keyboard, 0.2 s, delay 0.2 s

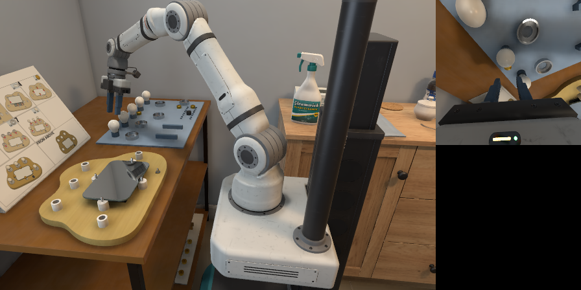R -393 393 1040, -16 96 -24, 83 0 -56, 34. Base. Camera 1261, 0 46 89, 100 0 0

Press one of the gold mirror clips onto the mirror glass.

> f26
